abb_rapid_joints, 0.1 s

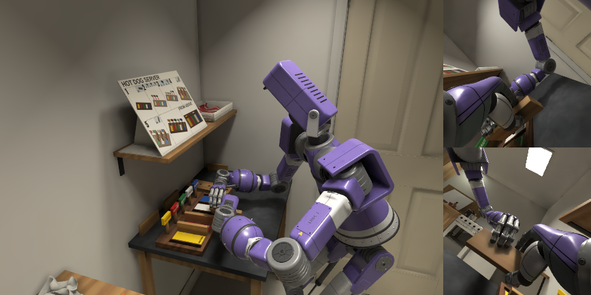R joints 30 28 4 98 114 -75 -77, 438 -135 134, 20 77 -61, 16 59 79, 50, tips 16 13 124, 20 78 125, 4 77 126, -13 76 121. L joints 83 34 -80 101 132 -40 -87, 385 -99 139, -5 -62 -78, 32 73 -60, 11, tips 15 -32 124, 21 -58 125, 3 -58 126, -13 -58 122. Torso joints 425. Base. Camera 523 907 792, -9 -94 -34, -99 11 -2
T_ROB_R: MoveAbsJ [29.7,27.8,3.5,98.3,114.1,-75.1,-76.9], vmax, fine, tool0;
T_ROB_R: g_MoveTo 50.1;
T_ROB_R: Set_thumb [15.6,12.5,124.5];
T_ROB_R: Set_index [20.4,78.3,125.0];
T_ROB_R: Set_middle [3.7,76.8,125.7];
T_ROB_R: Set_ring [-12.8,75.6,121.4];
T_ROB_L: MoveAbsJ [83.2,34.1,-79.5,100.9,132.3,-39.8,-86.9], vmax, fine, tool0;
T_ROB_L: g_MoveTo 10.9;
T_ROB_L: Set_thumb [15.1,-32.1,124.3];
T_ROB_L: Set_index [20.7,-58.0,124.9];
T_ROB_L: Set_middle [3.3,-57.9,125.5];
T_ROB_L: Set_ring [-12.9,-58.1,121.8];
Set_torso [425.2];
Set_base [0.0,0.0,0.0];

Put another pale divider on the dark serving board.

T_ROB_R: MoveAbsJ [29.7,27.8,3.6,98.3,114.2,-75.1,-76.9], vmax, fine, tool0;
T_ROB_R: g_MoveTo 49.8;
T_ROB_R: Set_thumb [15.6,11.5,124.5];
T_ROB_R: Set_index [20.4,79.3,125.0];
T_ROB_R: Set_middle [3.7,77.8,125.7];
T_ROB_R: Set_ring [-12.8,76.6,121.4];
T_ROB_L: MoveAbsJ [83.2,34.2,-79.6,100.9,132.3,-39.7,-86.7], vmax, fine, tool0;
T_ROB_L: g_MoveTo 0.0;
T_ROB_L: Set_thumb [17.1,-51.9,117.5];
T_ROB_L: Set_index [20.2,-48.8,121.4];
T_ROB_L: Set_middle [4.0,-50.2,122.4];
T_ROB_L: Set_ring [-12.5,-54.4,120.3];
Set_base [0.0,-0.1,0.0];
